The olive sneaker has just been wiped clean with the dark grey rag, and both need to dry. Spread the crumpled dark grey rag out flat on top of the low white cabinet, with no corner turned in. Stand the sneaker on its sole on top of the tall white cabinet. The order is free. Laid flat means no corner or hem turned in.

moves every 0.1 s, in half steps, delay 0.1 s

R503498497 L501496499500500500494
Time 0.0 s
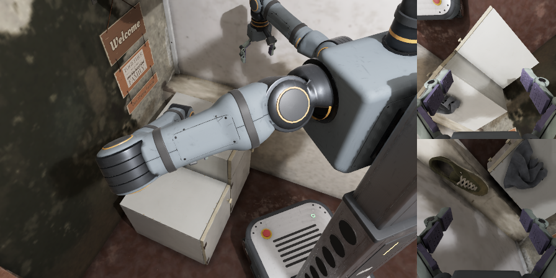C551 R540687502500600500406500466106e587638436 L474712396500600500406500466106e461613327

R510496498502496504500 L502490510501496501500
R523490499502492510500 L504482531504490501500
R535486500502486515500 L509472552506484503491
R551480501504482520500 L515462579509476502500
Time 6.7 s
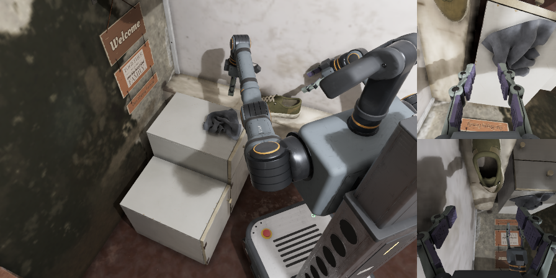C551 R595724504437573528461501408096e667714422 L515727502487599503483500402038e531686421

R501550499e497554503 L500550497e497550503
R501550499e497554503 L500550497e497550503
R499548499e497556503 L499548499e497550503
R499544499e496554504 L499544499e497550503
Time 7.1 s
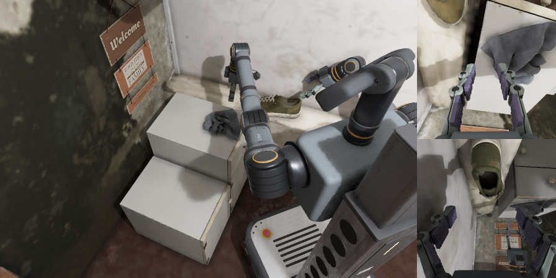C551 R595733504437573528460501408096e667723422 L515735502487599503483501402038e531694421

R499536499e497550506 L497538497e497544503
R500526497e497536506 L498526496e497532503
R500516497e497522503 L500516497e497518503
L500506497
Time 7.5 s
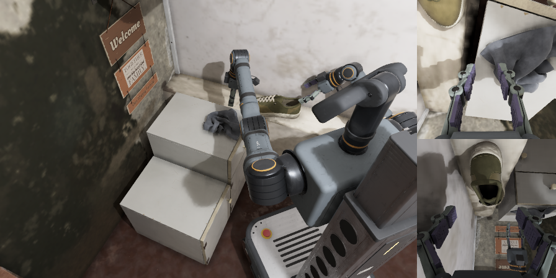C551 R595740504437573528460501408096e667731423 L515742502487599503483501402038e530702421

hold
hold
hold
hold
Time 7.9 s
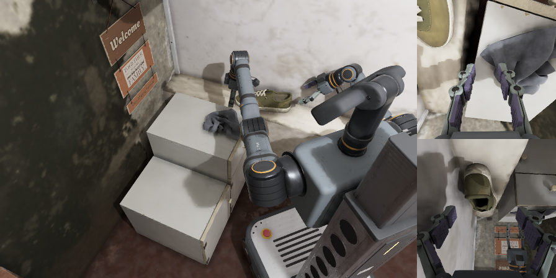C551 R595741504437573528460501408096e667732423 L515743502487599503483501402038e531704421

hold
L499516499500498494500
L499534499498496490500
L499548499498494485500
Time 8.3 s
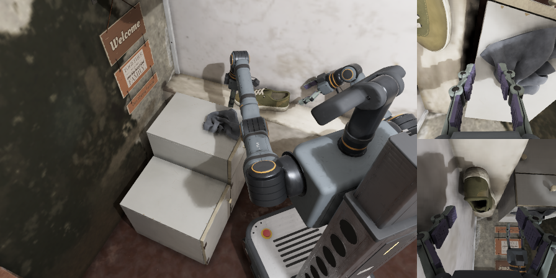C551 R595741504437573528460501408096e667732423 L515744502487599503483501402038e530704421

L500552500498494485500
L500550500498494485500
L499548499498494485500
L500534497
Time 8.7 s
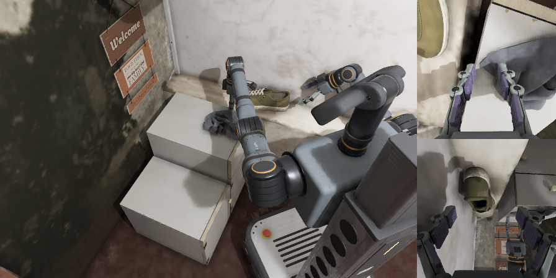C551 R595741504437573528460501408096e667732423 L515752502495600501486500401038e527703421

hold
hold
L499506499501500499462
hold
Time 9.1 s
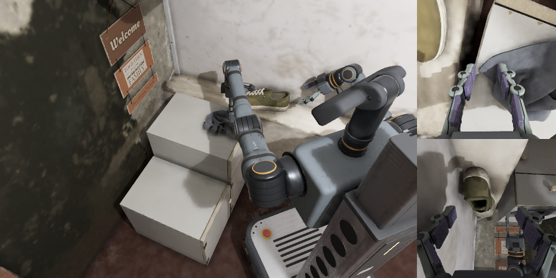C551 R595741504437573528460501408096e667732423 L515756502500600500488500401038e525701422

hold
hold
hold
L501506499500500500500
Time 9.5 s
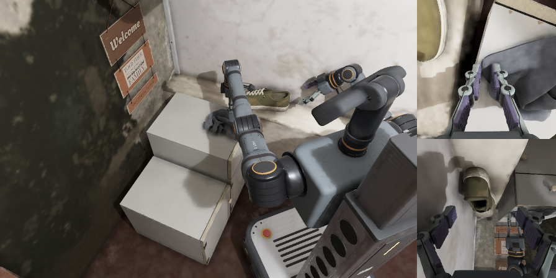C551 R595741504437573528461501408096e667732423 L515756502500600500488500401011e525701422

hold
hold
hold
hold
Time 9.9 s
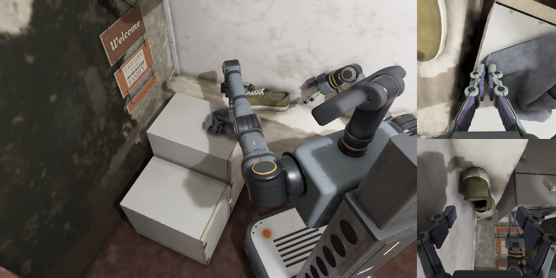C551 R595741504437573528460501408096e667732423 L515756503500600500488500401004e525700422

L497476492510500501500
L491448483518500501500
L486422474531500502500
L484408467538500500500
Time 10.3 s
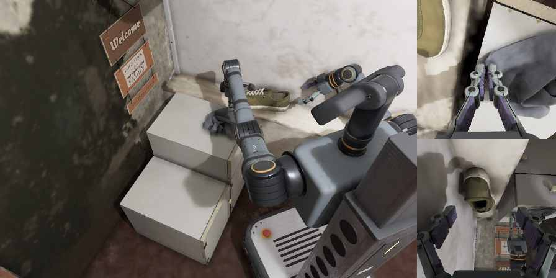C551 R595741504437573527461501408096e667732423 L514752502500600506488506401004e526706420

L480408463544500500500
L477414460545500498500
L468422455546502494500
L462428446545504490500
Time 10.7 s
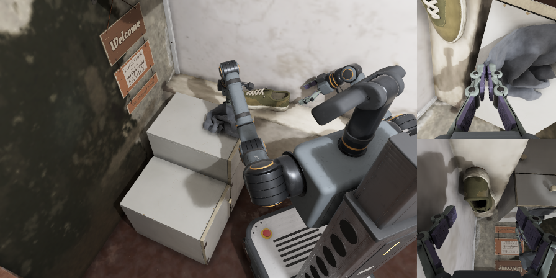C551 R595741504437573528461501408096e667732423 L511737496500595531488531406003e530721411

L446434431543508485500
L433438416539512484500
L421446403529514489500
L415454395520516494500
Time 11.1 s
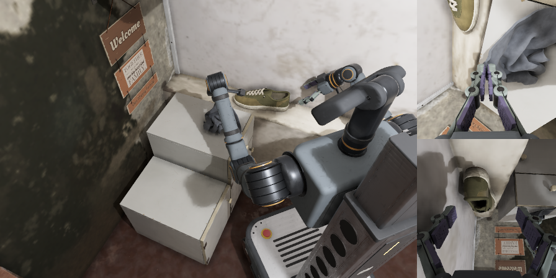C551 R595741504437573527461501408096e667732423 L502726485509584553488554417003e521731400

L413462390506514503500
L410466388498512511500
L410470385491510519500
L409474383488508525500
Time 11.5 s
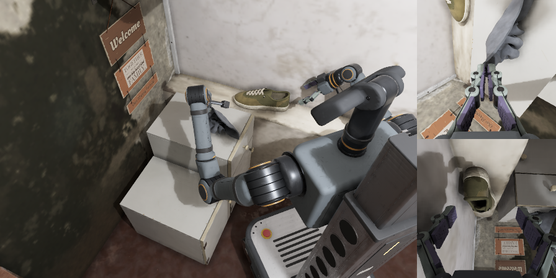C551 R595741504437573528461501408096e667732423 L490721470511581557482558421003e494733382

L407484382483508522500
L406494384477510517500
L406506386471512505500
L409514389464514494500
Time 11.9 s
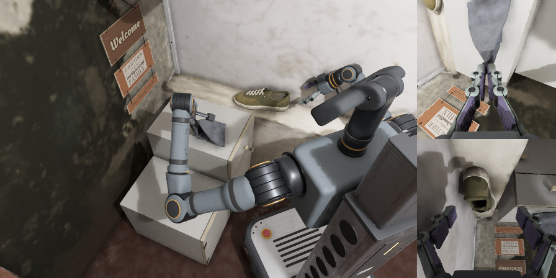C551 R595741504437573528461501408096e667732423 L472718449503588548471547416003e470719359

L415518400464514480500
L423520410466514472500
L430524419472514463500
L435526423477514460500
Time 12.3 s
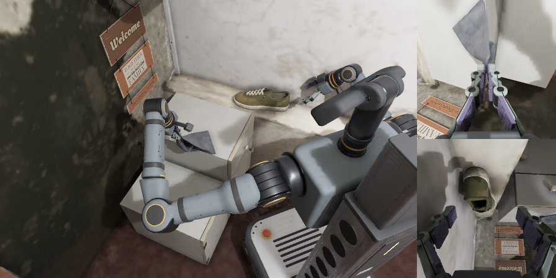C551 R595741504437573528461501408096e667732423 L458722433517594530469533411003e460696341

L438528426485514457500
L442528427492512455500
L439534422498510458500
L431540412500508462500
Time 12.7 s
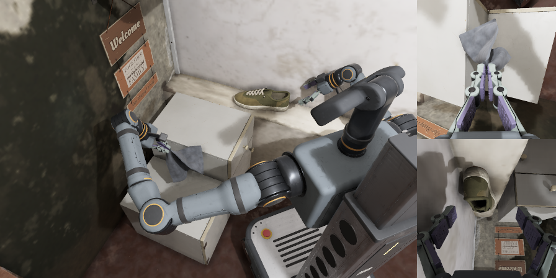C551 R595741504437573528461501408096e667732423 L448726422542588520470535411003e459692339

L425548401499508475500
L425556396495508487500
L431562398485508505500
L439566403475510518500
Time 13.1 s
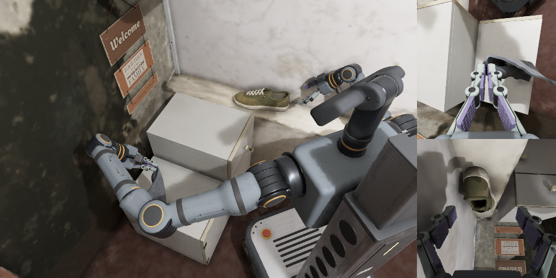C551 R595741504437573528461501408096e667732423 L435735406556581518472539412003e459691337

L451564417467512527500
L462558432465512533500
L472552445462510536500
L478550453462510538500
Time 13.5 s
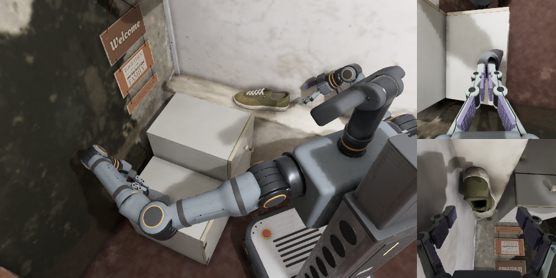C551 R595741504437573528460501408096e667732423 L427744394547588504465523409003e459692336

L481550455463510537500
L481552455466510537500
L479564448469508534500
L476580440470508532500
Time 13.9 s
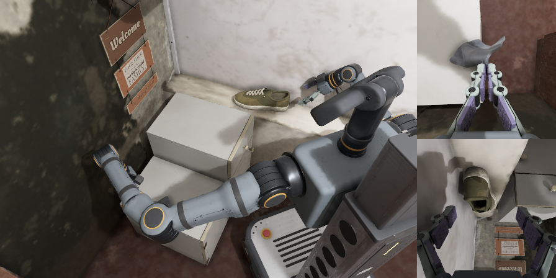C551 R595741504437573528460501408096e667732423 L423755385526595480457493410003e460693334

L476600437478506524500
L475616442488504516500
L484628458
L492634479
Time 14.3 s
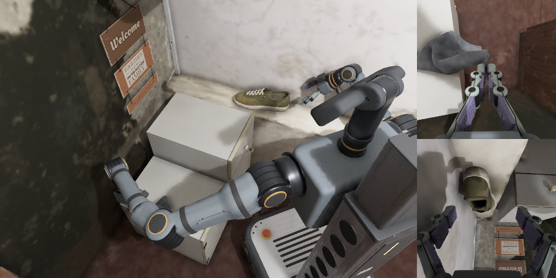C551 R595741504437573528460501408096e667732423 L419771375513594468456477413003e462699333

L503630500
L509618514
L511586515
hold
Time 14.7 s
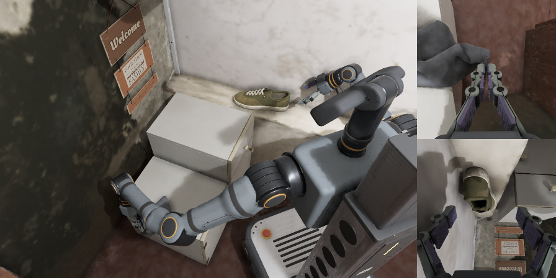C551 R595741504438573528460501408096e667732423 L419793375513594468457477413002e469716339

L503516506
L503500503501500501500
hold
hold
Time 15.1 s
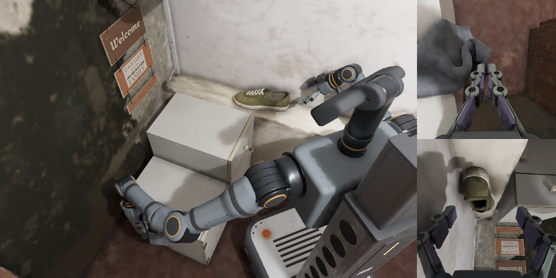C551 R595741504437573528460501408096e667732423 L419797376512594469457476413002e471720343

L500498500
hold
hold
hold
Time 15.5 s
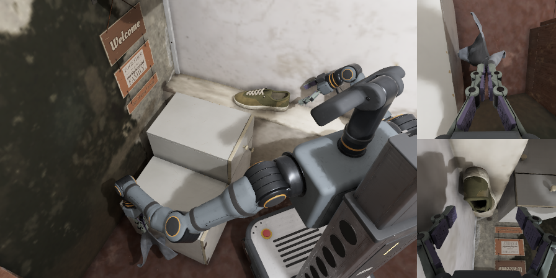C551 R595741504437573528460501408096e667732423 L419797376512594469457477413002e471720343

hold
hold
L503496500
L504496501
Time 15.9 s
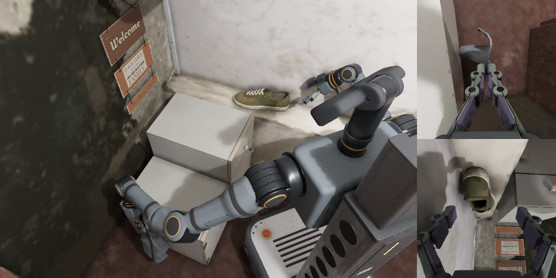C551 R595741504437573528460501408096e667732423 L419797376512594469457477413002e471720343

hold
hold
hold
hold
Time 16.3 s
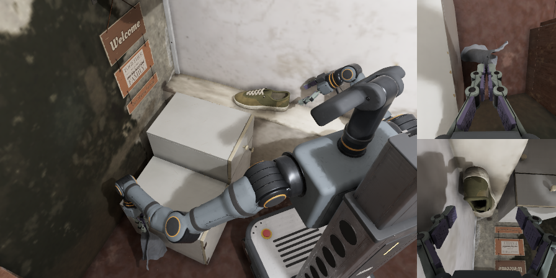C551 R595741504437573528460501408096e667732423 L419797376512594469457477413002e471720343

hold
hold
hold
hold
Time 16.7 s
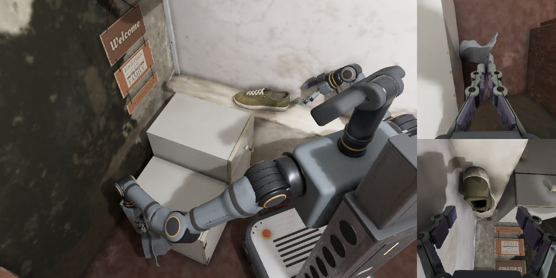C551 R595741504437573528460501408096e667732423 L420797376512594469457477413002e471720343

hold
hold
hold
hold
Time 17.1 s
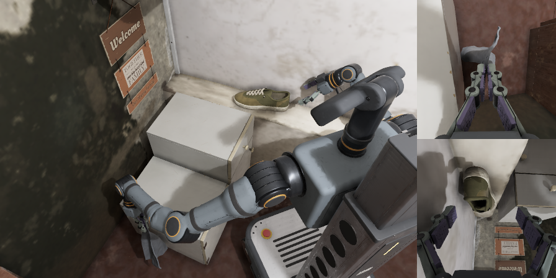C551 R595741504437573528460501408096e667732423 L420797376512594469457477413002e471720343

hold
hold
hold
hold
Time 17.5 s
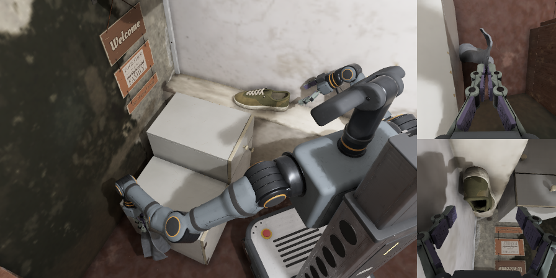C551 R595741504437573528460501408096e667732423 L420797376512594469457477413002e471720343

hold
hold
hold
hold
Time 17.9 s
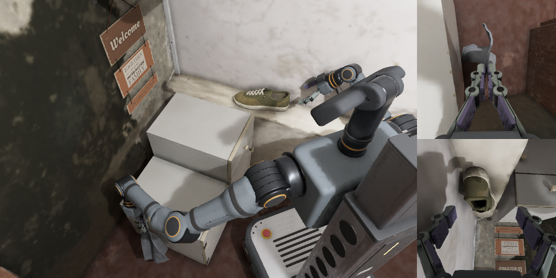C551 R595741504437573528460501408096e667732423 L420797376512594469457477413002e471720343

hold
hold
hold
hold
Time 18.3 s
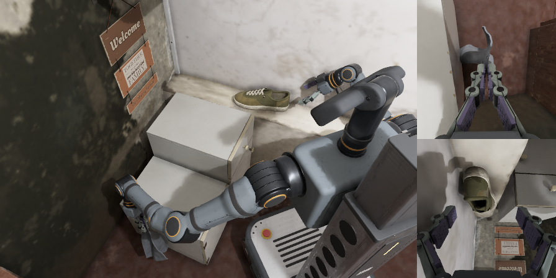C551 R595741504437573528460501408096e667732423 L419797376512594469457477413002e471720343

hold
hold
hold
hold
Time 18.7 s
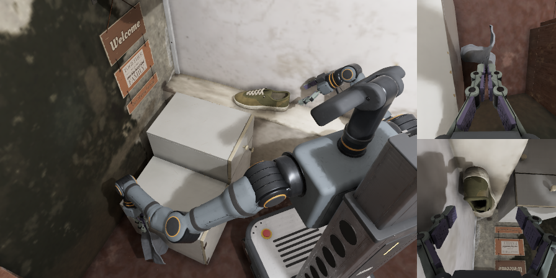C551 R595741504437573528460501408096e667732423 L420797376512594469457477413002e471720343

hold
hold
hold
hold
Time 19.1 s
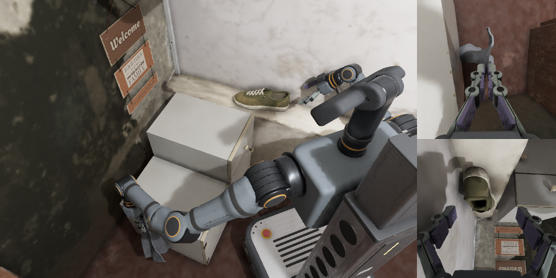C551 R595741504437573528460501408096e667732423 L420797376512594469457477413002e471720343

hold
hold
hold
hold
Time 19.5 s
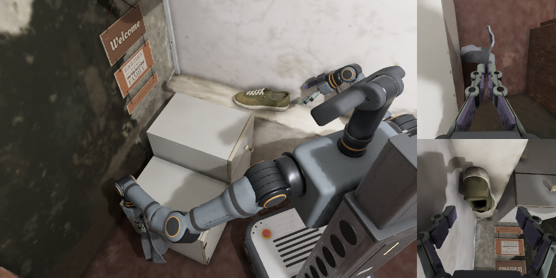C551 R595741504437573528460501408096e667732423 L420797376512594469457477413002e471720343

hold
hold
hold
hold
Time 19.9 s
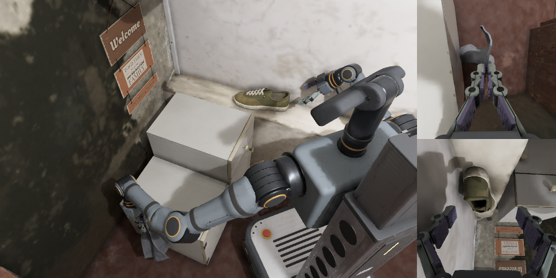C551 R595741504437573528460501408096e667732423 L420797376512594469457477413002e471720343

hold
hold
hold
hold
